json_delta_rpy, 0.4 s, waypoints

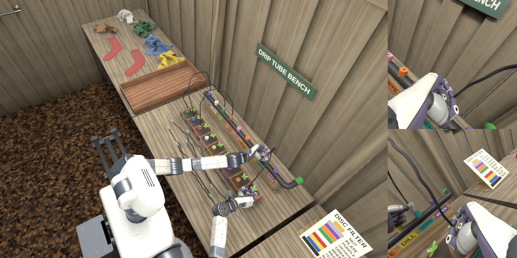R 601 6 933, 72 59 -36, 65 -76 3, 0, tips 18 38 105, 19 53 106, 7 44 67, -10 40 60, -21 40 54. L 778 86 1014, 69 -63 -36, -68 -73 -4, 0, tips 19 -38 106, 19 -52 107, 6 -44 68, -10 -40 60, -21 -39 54. Base. Camera 80 -342 2204, 28 53 -80, 88 -48 -1

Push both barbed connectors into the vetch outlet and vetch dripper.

{"right": {"position": {"x": 8.4, "y": 0.0, "z": -30.7}, "rotation": {"roll": -0.2, "pitch": 0.5, "yaw": -0.1}, "thumb": {"thumb_x": 4.0, "thumb_y": 25.7, "thumb_z": -18.8}, "index": {"index_x": 6.1, "index_y": -24.0, "index_z": -18.4}, "middle": {"middle_x": 0.0, "middle_y": 1.0, "middle_z": -3.9}, "ring": {"ring_x": 0.0, "ring_y": 1.0, "ring_z": -3.0}, "little": {"little_x": 0.0, "little_y": 1.0, "little_z": -2.0}}, "left": {"position": {"x": 7.4, "y": 1.2, "z": -35.9}, "rotation": {"roll": 0.1, "pitch": 0.6, "yaw": 0.1}, "thumb": {"thumb_x": 3.0, "thumb_y": -26.5, "thumb_z": -19.9}, "index": {"index_x": 6.2, "index_y": 24.2, "index_z": -21.0}, "middle": {"middle_x": 0.0, "middle_y": 0.0, "middle_z": -4.0}, "ring": {"ring_x": 0.0, "ring_y": -1.0, "ring_z": -2.9}, "little": {"little_x": 0.0, "little_y": -1.0, "little_z": -2.0}}}
